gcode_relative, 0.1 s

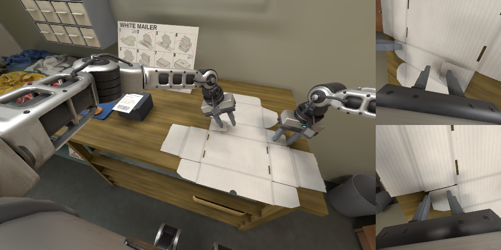R 526 -224 14, 0 7 -100, -2 100 7, 41. L 531 -14 34, 2 -50 -87, -2 87 -50, 40. Base. Head 17 48. Camera 114 23 455, 64 19 -74, 29 -96 0

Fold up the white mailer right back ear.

T1 G91 G1 X0.3 Y1.1 Z6.5 A0.0 B0.0 C0.0 S40.2
T2 G91 G1 X0.0 Y0.0 Z0.0 A0.0 B0.0 C0.0 S40.0
